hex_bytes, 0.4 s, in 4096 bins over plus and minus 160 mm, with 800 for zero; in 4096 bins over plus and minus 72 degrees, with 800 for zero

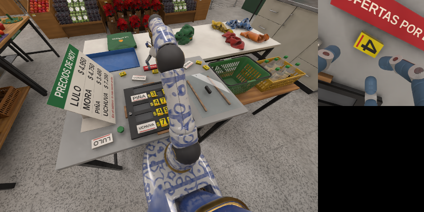R -13 470 640, 2 100 0, 98 -2 22, 48, tips 0 -55 146, 18 10 147, -18 10 147. Base. Camera 533, 0 84 55, 100 0 0

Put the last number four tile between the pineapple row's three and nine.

87E8678D0800800824A97800800800800800800800800800800800800
